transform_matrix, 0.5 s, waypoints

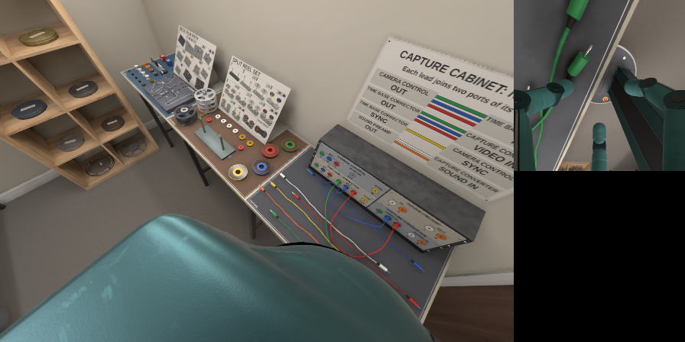R 250 -241 885, -19 4 -98, -96 18 20, 70, tips 0 -44 151, 37 22 152, -37 22 151. Base. Camera 81 49 1614, 40 37 -84, 68 -73 0
matrix: -0.186 -0.963 -0.194 0.250 -0.982 0.183 0.037 -0.241 0.000 0.198 -0.980 0.885; gripper: 0.070; thumb: 0.000 -0.044 0.151; index: 0.037 0.022 0.152; middle: -0.037 0.022 0.151
base: 0.000 0.000 0.000

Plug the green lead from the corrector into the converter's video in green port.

matrix: -0.189 -0.961 -0.200 0.244 -0.982 0.185 0.039 -0.243 0.000 0.204 -0.979 0.885; gripper: 0.071; thumb: 0.000 -0.045 0.152; index: 0.038 0.021 0.152; middle: -0.038 0.022 0.151
